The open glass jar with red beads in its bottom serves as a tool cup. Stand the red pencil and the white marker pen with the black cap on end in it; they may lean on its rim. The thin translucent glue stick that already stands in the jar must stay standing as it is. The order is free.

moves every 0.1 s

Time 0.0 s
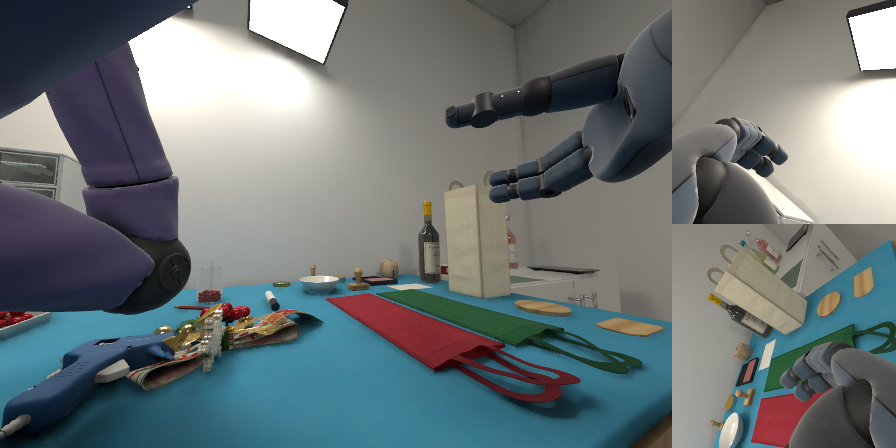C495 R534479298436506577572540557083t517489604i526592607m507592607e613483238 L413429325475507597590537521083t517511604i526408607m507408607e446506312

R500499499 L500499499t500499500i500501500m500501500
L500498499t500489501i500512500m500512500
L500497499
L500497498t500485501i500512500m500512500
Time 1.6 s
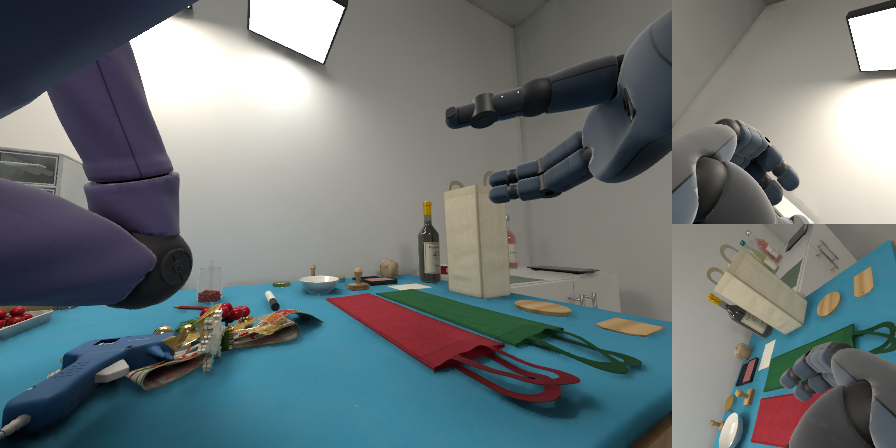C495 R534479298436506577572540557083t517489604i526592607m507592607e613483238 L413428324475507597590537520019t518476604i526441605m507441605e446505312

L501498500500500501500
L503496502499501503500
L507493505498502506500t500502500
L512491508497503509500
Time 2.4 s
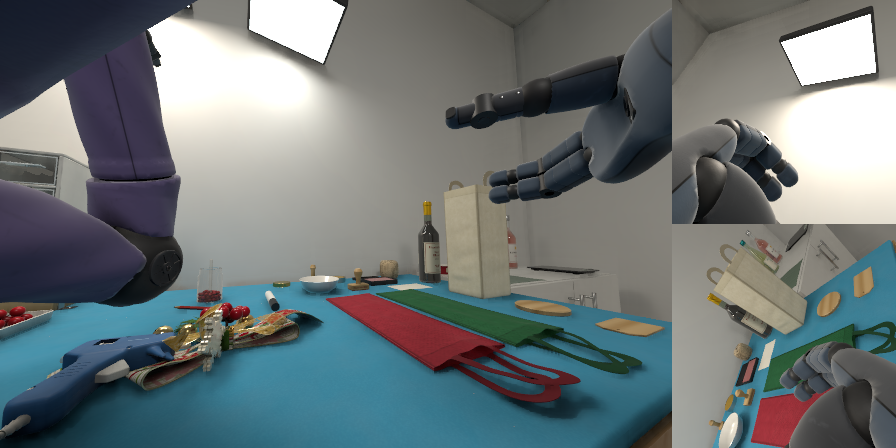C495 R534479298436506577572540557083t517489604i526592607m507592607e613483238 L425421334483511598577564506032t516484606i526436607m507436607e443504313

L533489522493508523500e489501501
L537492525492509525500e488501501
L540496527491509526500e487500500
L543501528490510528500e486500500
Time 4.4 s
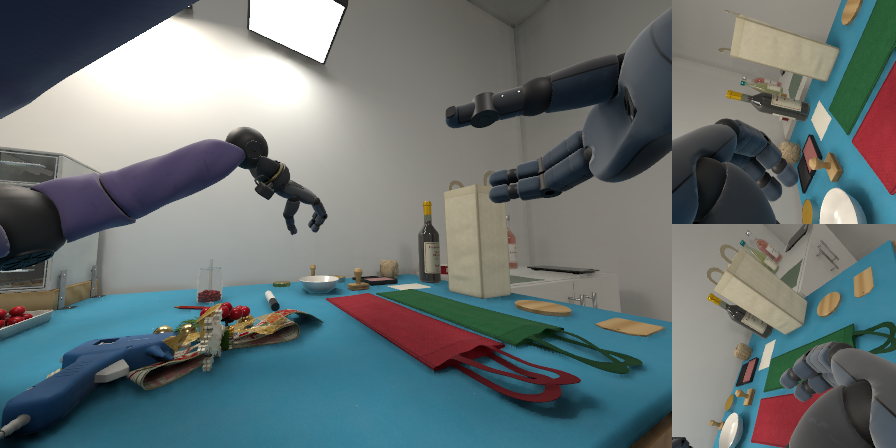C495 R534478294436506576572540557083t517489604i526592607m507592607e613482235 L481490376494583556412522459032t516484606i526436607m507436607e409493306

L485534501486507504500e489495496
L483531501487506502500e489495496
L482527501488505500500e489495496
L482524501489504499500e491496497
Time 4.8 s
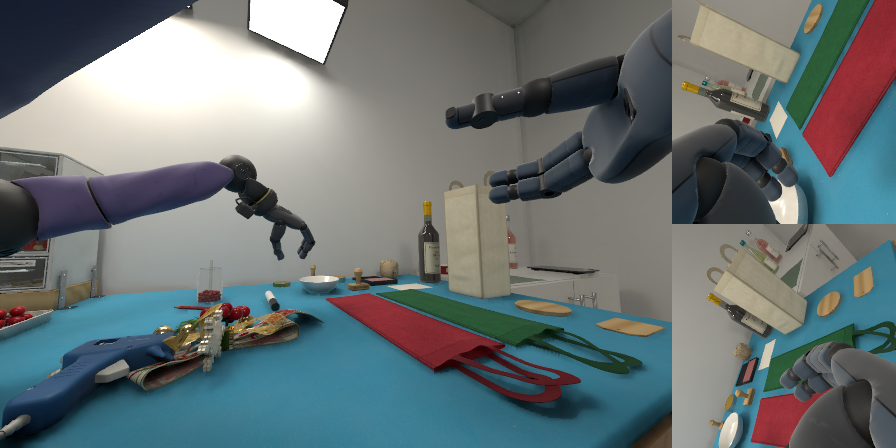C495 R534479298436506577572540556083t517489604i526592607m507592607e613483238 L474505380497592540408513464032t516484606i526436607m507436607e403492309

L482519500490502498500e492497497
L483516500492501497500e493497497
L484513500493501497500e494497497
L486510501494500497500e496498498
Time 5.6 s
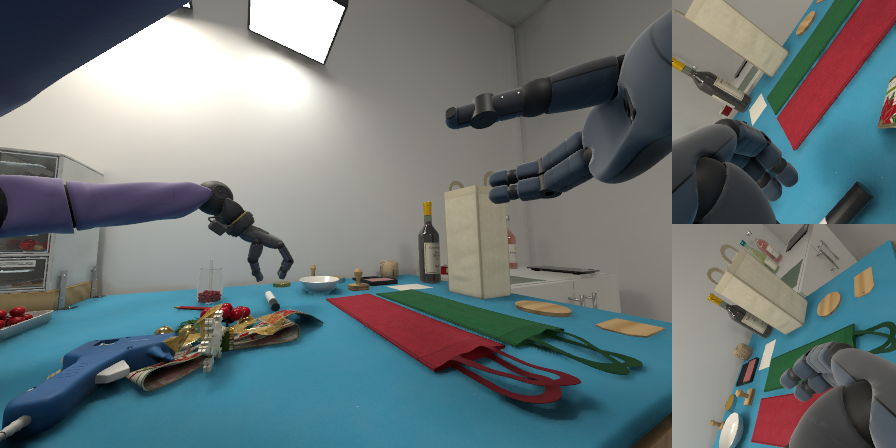C495 R533481300436506576572540557083t517489604i526592607m507592607e613485240 L461517382504597525408513463032t516484606i526436607m507436607e396491306

L497501499
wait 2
L500498499
hold
L500499500499500500500
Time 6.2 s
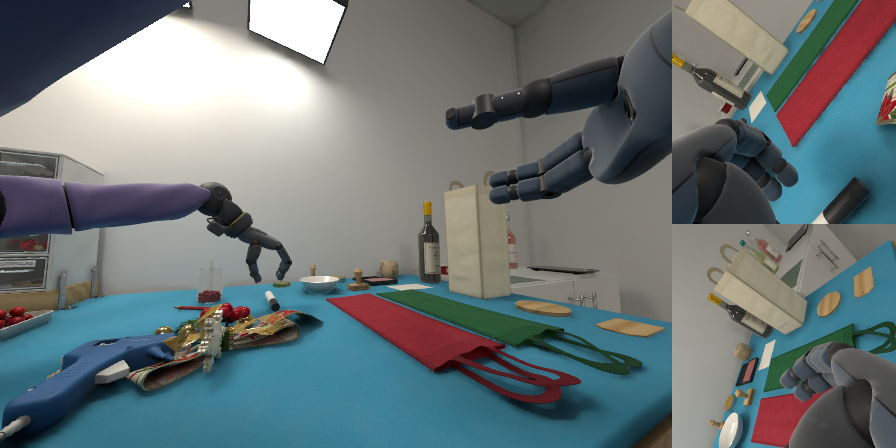C495 R533478298437506577573540556083t517489604i526592607m507592607e612482237 L462515381504597524408513463032t516484606i526436607m507436607e396489305

L500503504496500500500
L499508510493500501500
L499511513491500502500
L499511513490500502500
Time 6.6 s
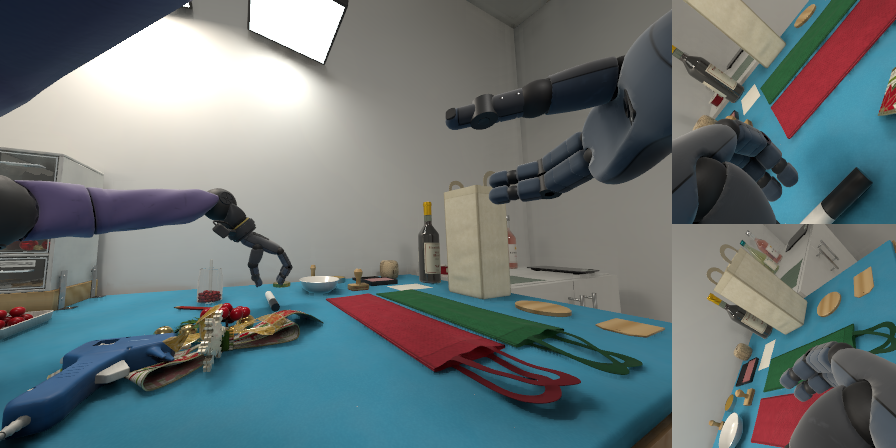C495 R533481300436506576572540557083t517489604i526592607m507592607e613485240 L460521385503599516408509461032t516484606i526436607m507436607e402492309

L499510512491500502500
L499510510492500502500
L499512506494500502500
L499514503496500501500
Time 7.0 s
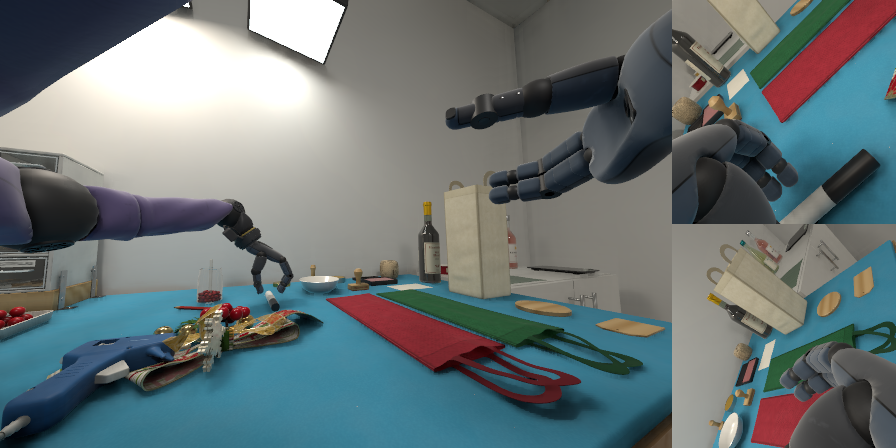C495 R533478298437506577573540556083t517489604i526592607m507592607e612482237 L461525389500600502408501462032t516484606i526436607m507436607e416489313

L499513501
L500510500
L500505499
L500501498
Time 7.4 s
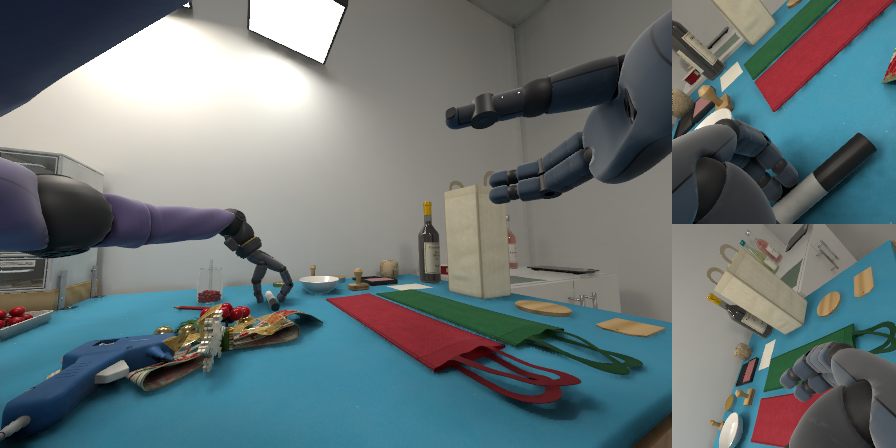C495 R533478297437506577573540556083t517489604i526592607m507592607e612482237 L461530390500600500408500462032t516484606i526436607m507436607e419490314

hold
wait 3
L500498497
hold
L500498497
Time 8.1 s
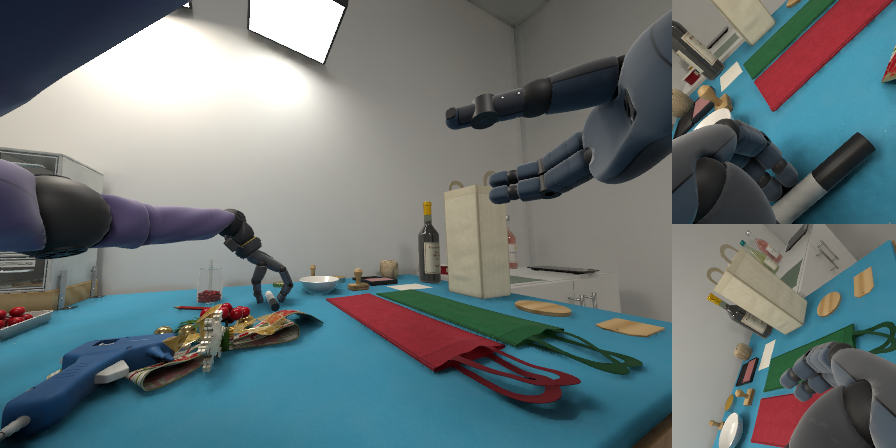C495 R533478298437506577573540556083t517489604i526592607m507592607e612482237 L461530390500600500408500462032t516484606i526436607m507436607e418490313

hold
hold
hold
Lt500495500i500505500m500505500
L500497498
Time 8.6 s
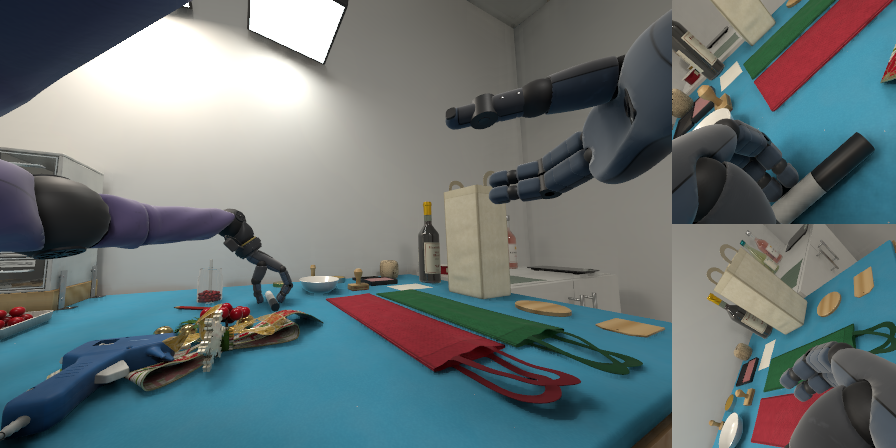C495 R533478297437506577573540556083t517489604i526592607m507592607e612482237 L461530390500600500408500462030t516483606i526437607m507437607e418490313

Lt500495500i500505500m500505500
Lt500496500i500505500m500505500
Lt500496500i500505500m500505500
Lt500496500i500505500m500505500
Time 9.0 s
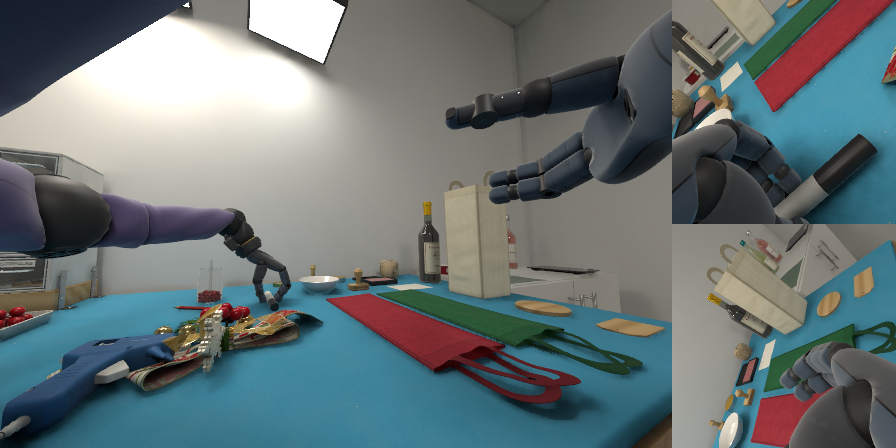C495 R533478297437506577573540556083t517489604i526592607m507592607e612482237 L461530390500600500408500462017t517477606i526444607m507444607e418490313

Lt500496500i500505500m500505500
L500497498t500501500i500501500m500505500
L500491496500501500500t500495499i500503499m500501499
L498485494500503500500t501489497i500506497m500503498
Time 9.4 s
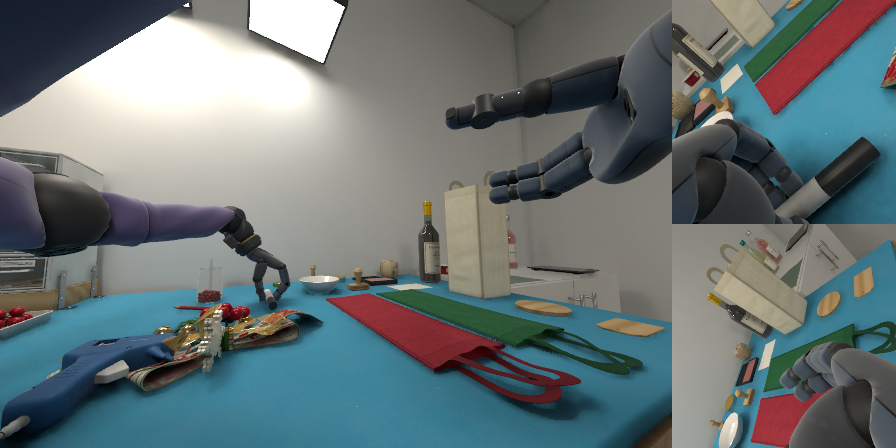C495 R533478297437506577573540556083t517489604i526592607m507592607e612482237 L461529390500600500407500462015t516477606i526446607m507446607e418490313

L494487487500507500500t502483495i500509496m500504498
L492493481500510500500
L491500481500510500500i500510496m500505498
L493504484500509500500
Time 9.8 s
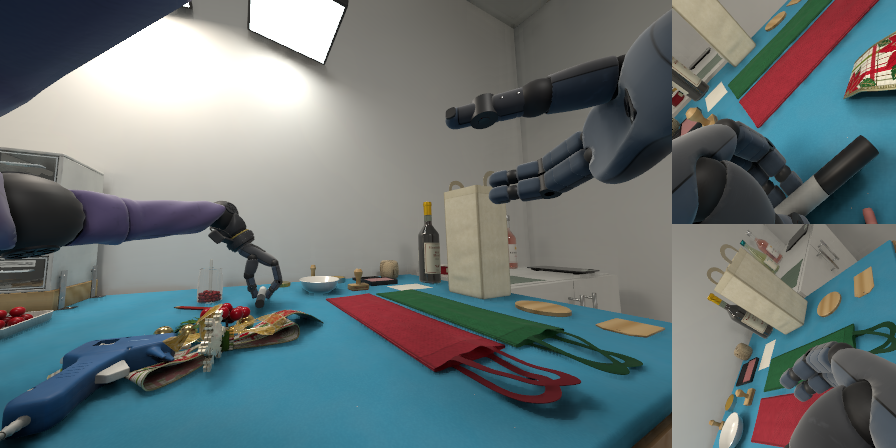C495 R533478297437506577573540556083t517489604i526592607m507592607e612482237 L457526383500600500403500476013t517475605i526447606m507447606e412490312

L496507490500506500500
L498509495
L500505497
L500501498
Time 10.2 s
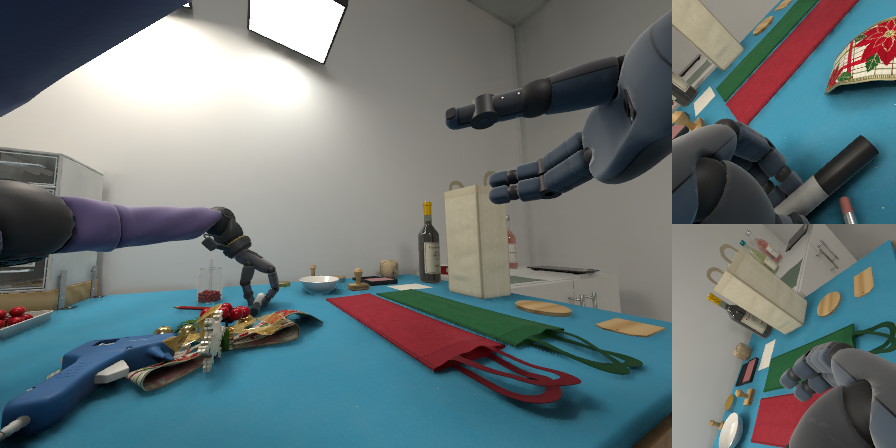C495 R533478297437506577573540556083t517489604i526592607m507592607e612482237 L456530382500600500402500479013t517475605i526447606m507447606e409492311

R500498498
hold
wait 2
L501498499
hold
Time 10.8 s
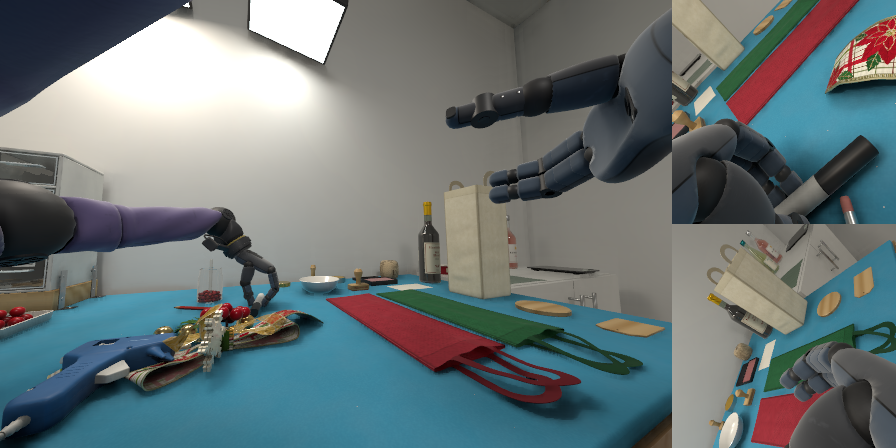C495 R533478297437506577573540556083t517489604i526592607m507592607e612482237 L457530382500600500402500479013t517475605i526447606m507447606e410492311

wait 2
Lt501492498i500505498m500503499
L501497498t501500500i500499500m500499500
Lt500502500i500498500m500498500
Lt500504500i500496500m500496500
Lt500509500i500491500m500491500
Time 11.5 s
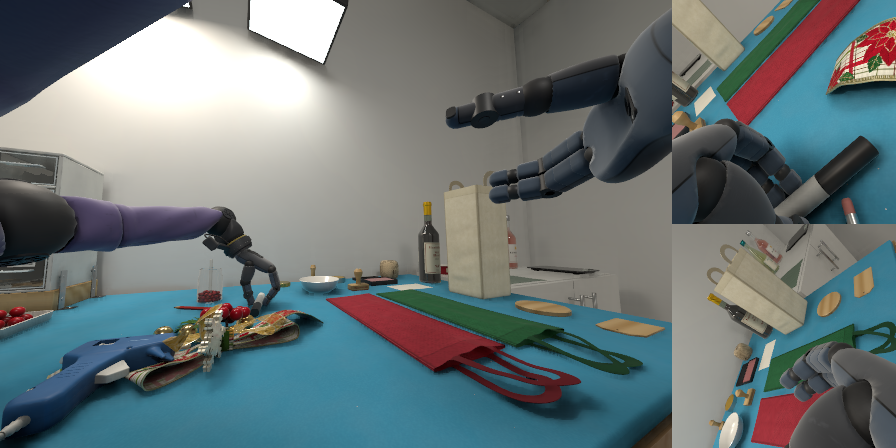C495 R533478297437506577573540556083t517489604i526592607m507592607e612482237 L457529382500600500402500479017t517477606i526444606m507444606e410492311

Li500491500
Lt500505500i500494500
Lt500501500
hold
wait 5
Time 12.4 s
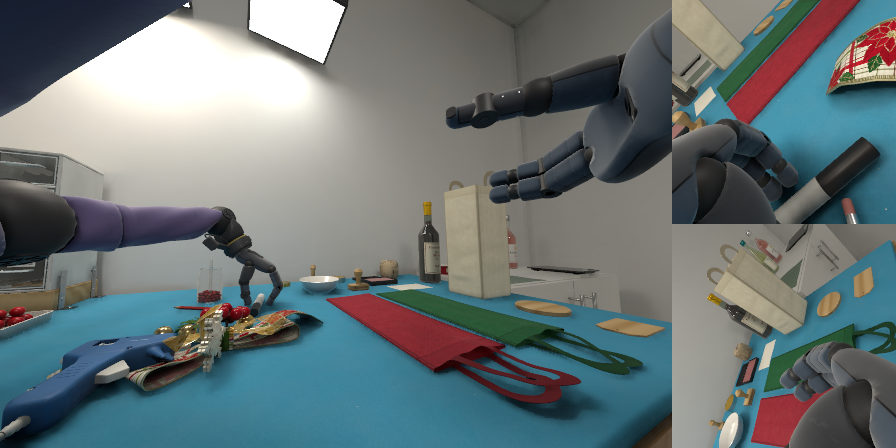C495 R533478297437506577573540556083t517489604i526592607m507592607e612482237 L457529382500600500402500479032t517484606i526436607m507436607e410492311

L500491498e503493502
L500477498500499500500
L498469498500494499500
L497475496500488499500
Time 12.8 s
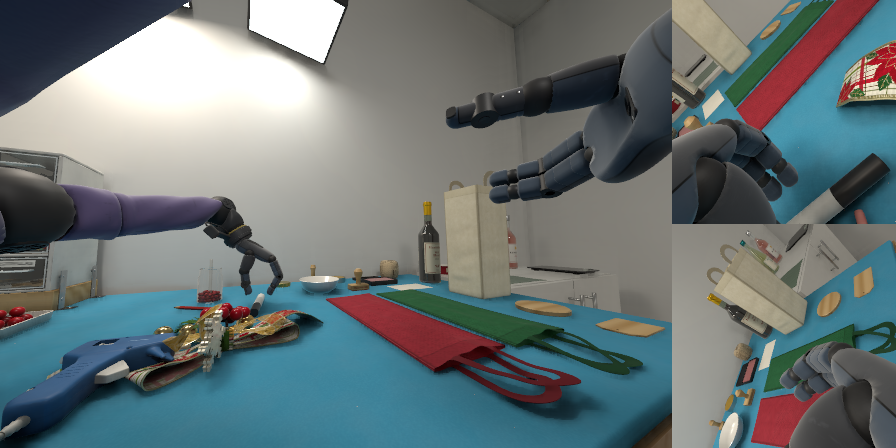C495 R533478297437506577573540556083t517489604i526592607m507592607e612482237 L457522382501600500403501476032t517484606i526436607m507436607e408488311

L496484495501484498500
L497491495501483498500
L497495496500482498500
L497496495500482498500
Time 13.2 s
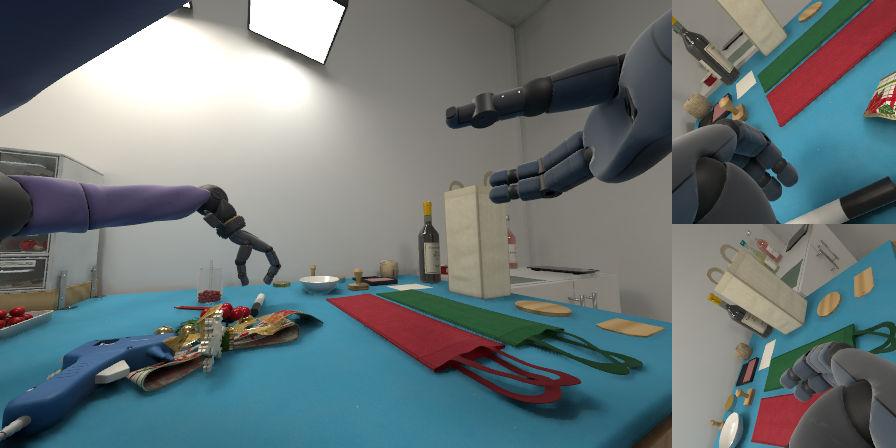C495 R533478297437506577573540556083t517489604i526592607m507592607e613482237 L455518381503600501411503455032t517484606i526436607m507436607e399488307

L496496495501482498500
L496496495501482498500
L497496496501482498500
L497495496501483498500e490496494
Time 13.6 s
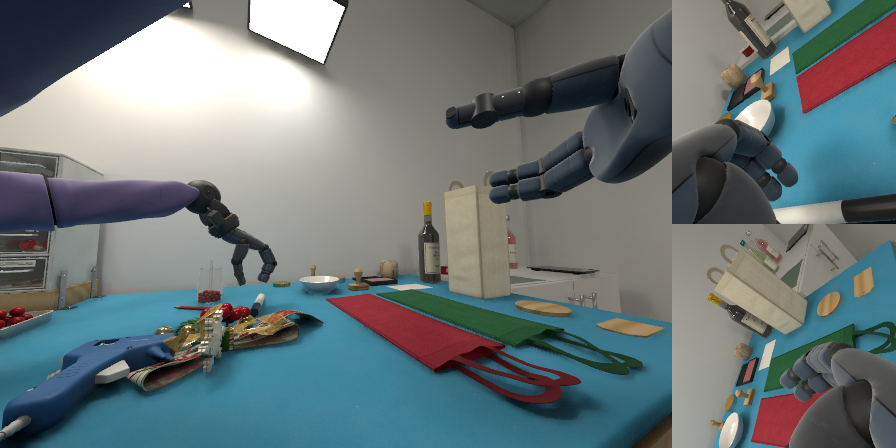C495 R533478297437506577573540556083t517489604i526592607m507592607e613482237 L453516379506600503428506430032t517484606i526436607m507436607e392488303

L497495495501483497500e490495494
L496495495501482497500
L496496495500482498500
L497495496500482498500
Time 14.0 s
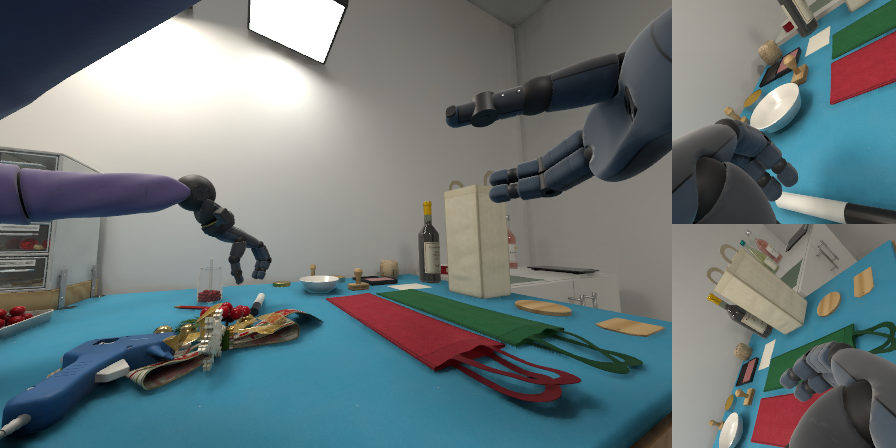C495 R534478294436506576572540557083t517489604i526592607m507592607e613482235 L451515374508599506450509414032t517484606i526436607m507436607e387486295

L497495496501482498500
L496495496501482498500
L496495495500482498500
L497495495500482498500
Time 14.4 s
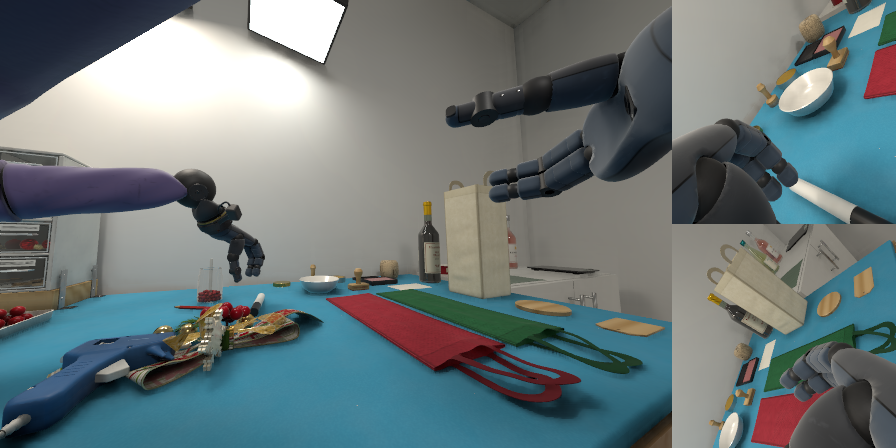C495 R534478294436506576572540557083t517489604i526592607m507592607e613482235 L449513373510599508475511404032t517484606i526436607m507436607e386486294

L497495496501482498500
L497495496501482498500
L497496495501482498500
L497496495501482498500
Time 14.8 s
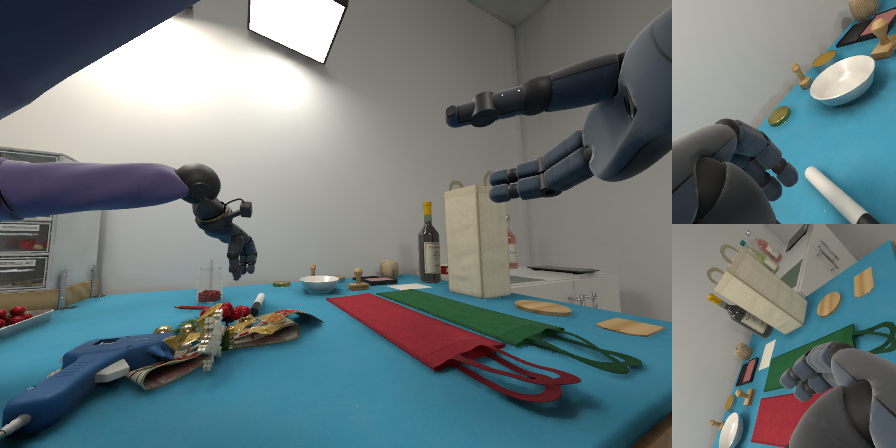C495 R534478294436506576572540557083t517489604i526592607m507592607e613482235 L448512371510599512503512401032t517484606i526436607m507436607e386486294

L497495496500482498500
L496495496500482498500e508496506
L497495496501482498500
L497495495501483498500
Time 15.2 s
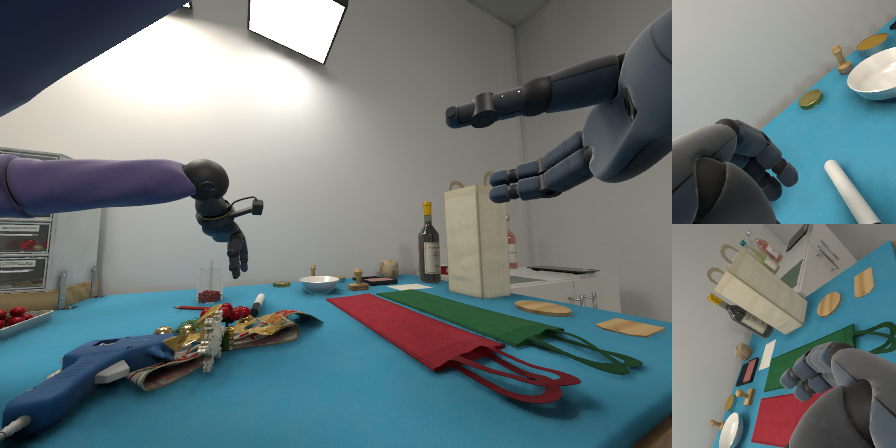C495 R533478297437506577573540556083t517489604i526592607m507592607e612482237 L447511374510598515529512405032t517484606i526436607m507436607e388485300

L497496495501483498500
L496495496500482499500
L497495496500482499500
L497495496501482498500
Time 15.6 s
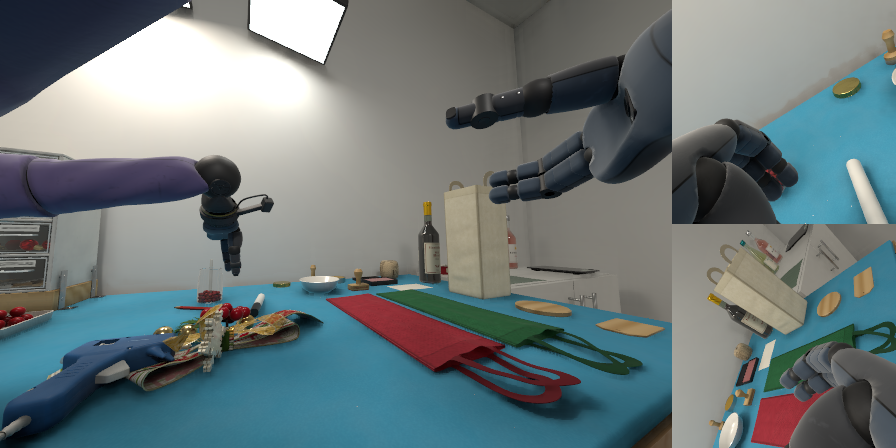C495 R533481300436506576572540557083t517489604i526592607m507592607e613485240 L444512374509598517551511415032t517484606i526436607m507436607e391487303

L497496496501483498500
L497496496500484498500
L498496496500486499500
L498496496501487499500
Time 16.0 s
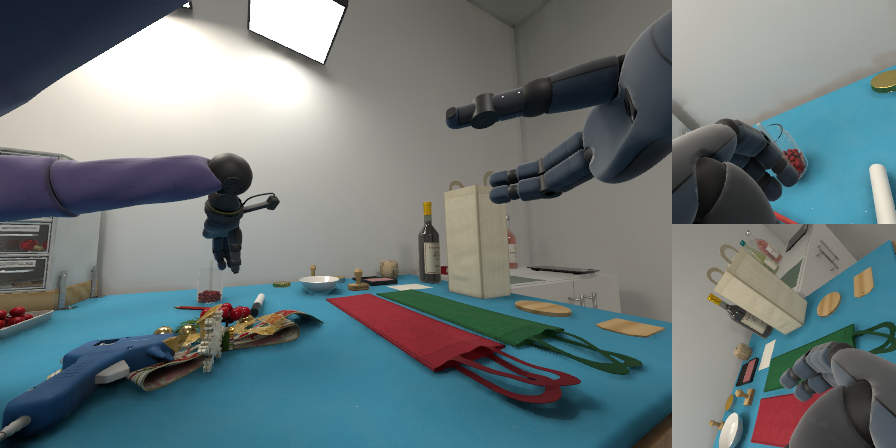C495 R533481300436506576572540557083t517489604i526592607m507592607e613485240 L442511372507598520573509432032t517484606i526436607m507436607e394487305

L498496497501488499500e508497505
L498497497500490499500
L498497497500493499500
hold
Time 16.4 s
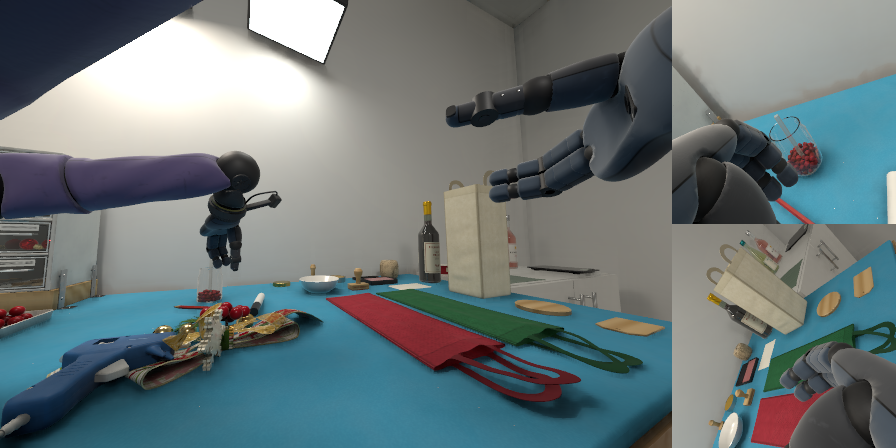C495 R534478294436506577572540557083t517489604i526592607m507592607e613482235 L443508367505598521582508443032t517484606i526436607m507436607e397484302

L500498499500499500500
hold
hold
hold
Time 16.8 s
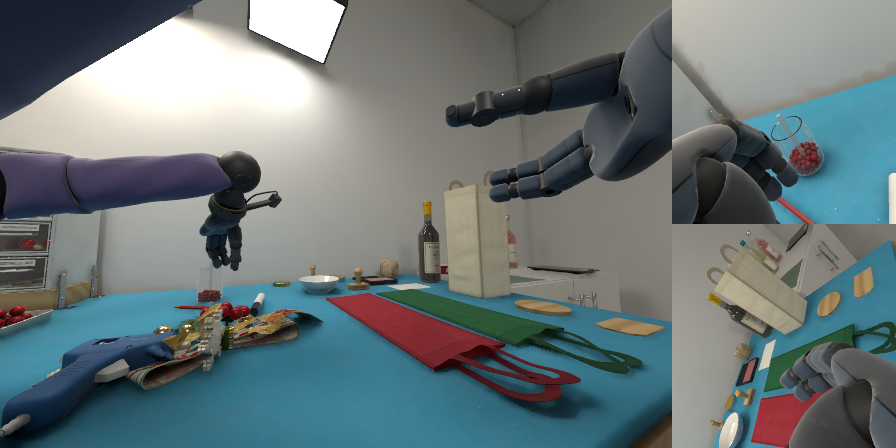C495 R534478294436506576572540557083t517489604i526592607m507592607e613482235 L443508367505598522583508444032t517484606i526436607m507436607e398484302

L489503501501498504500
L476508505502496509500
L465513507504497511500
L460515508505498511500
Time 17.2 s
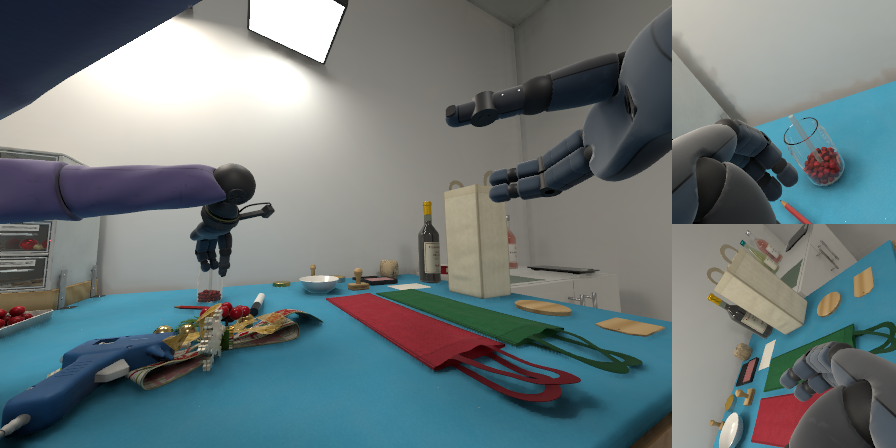C495 R534478294436506576572540557083t517489604i526592607m507592607e613482235 L433511369494597524583518448032t517484606i526436607m507436607e395485300

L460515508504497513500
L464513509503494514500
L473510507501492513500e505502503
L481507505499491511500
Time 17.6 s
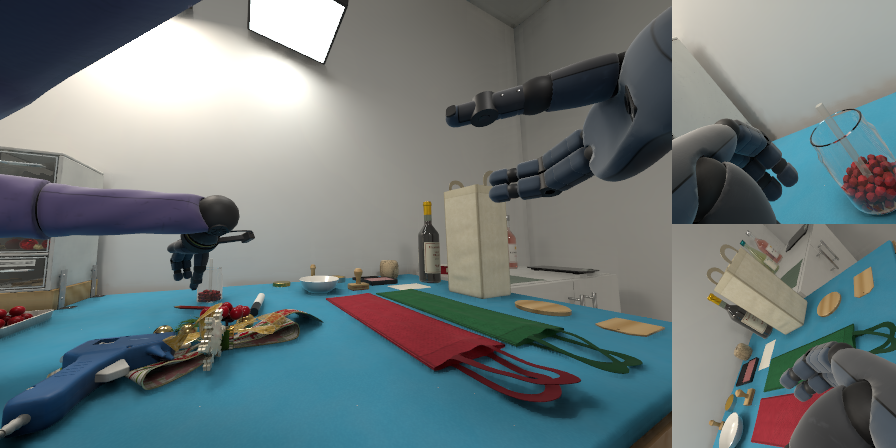C495 R534478294436506576572540557083t517489604i526592607m507592607e613482235 L417518373474593526582536456032t517484606i526436607m507436607e392487298

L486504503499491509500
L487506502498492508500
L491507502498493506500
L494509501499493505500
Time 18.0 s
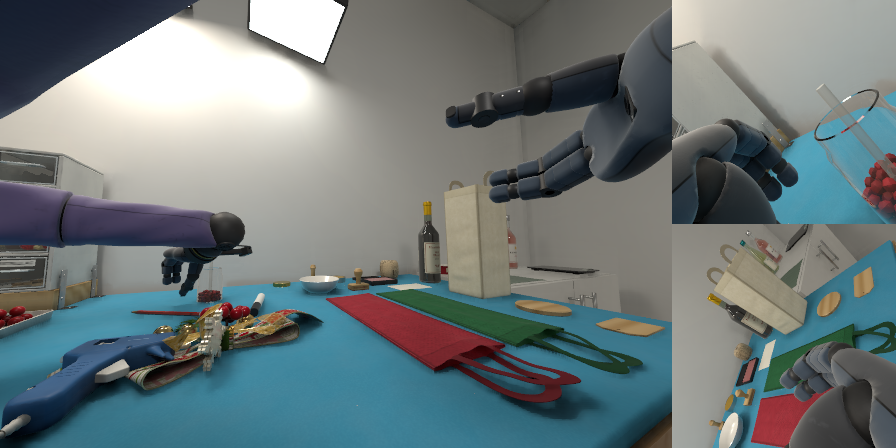C495 R534478294436506577572540557083t517489604i526592607m507592607e613482235 L411521375460590519582544465032t517484606i526436607m507436607e396489301

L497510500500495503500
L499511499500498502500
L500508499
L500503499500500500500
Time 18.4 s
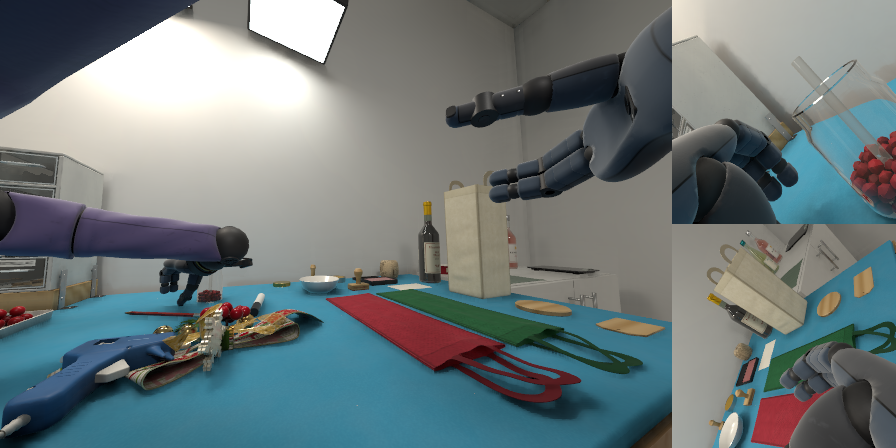C495 R534478294436506577572540557083t517489604i526592607m507592607e613482235 L410526375456588517582547468032t517484606i526436607m507436607e398491302

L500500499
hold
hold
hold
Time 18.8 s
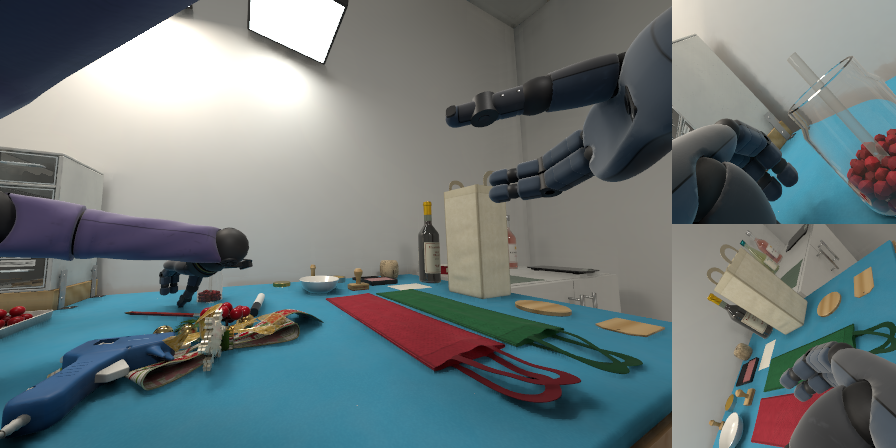C495 R534478294436506576572540557083t517489604i526592607m507592607e613482235 L410527375456588517582547468032t517484606i526436607m507436607e399491302

L501487495501503499500
L502476492502507497500
L502473490503512496500
L504478491503515497500
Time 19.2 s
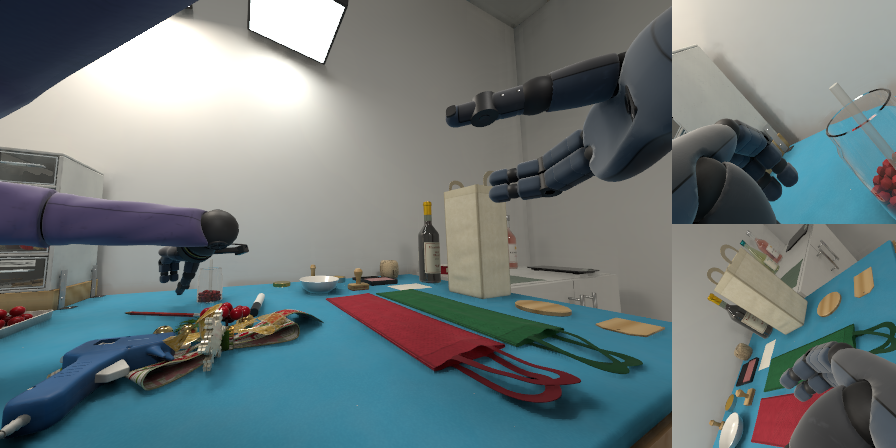C495 R534478294436506576572540557083t517489604i526592607m507592607e613482235 L411518372463589525579545459032t517484606i526436607m507436607e392488299

L507482491501517499500e482491488
L511486491499517502500e487492491
L514489491496516505500
L517491492493515508500
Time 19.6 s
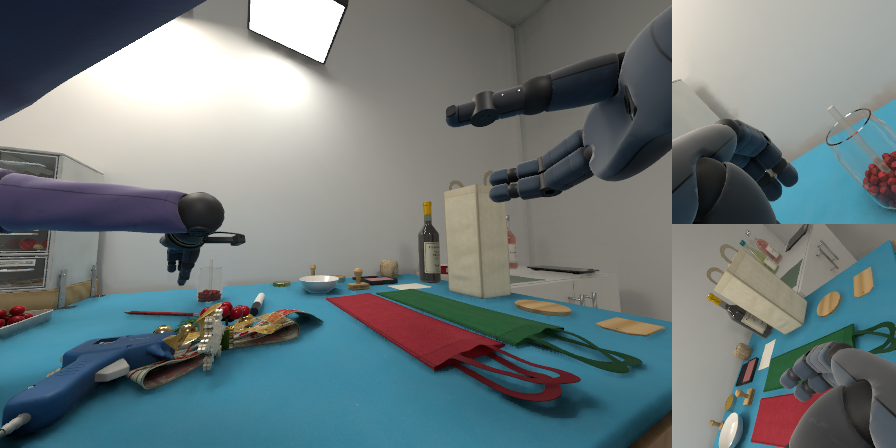C495 R534478294436506576572540557083t517489604i526592607m507592607e613482235 L416513369466589531564546439032t517484606i526436607m507436607e386485294

L519491492492514508500
L519492491493514508500
L516492491494516506500
L513493492495517503500
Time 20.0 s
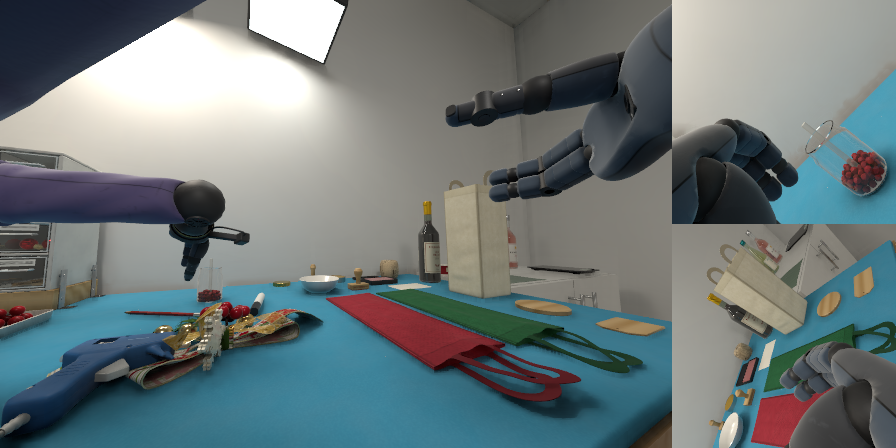C495 R534478294436506576572540557083t517489604i526592607m507592607e613482235 L423510366463588531543545422032t517484606i526436607m507436607e385484293

L512493493496518502500
L512494493497518502500
L512494494497518502500
L512495495496518502500
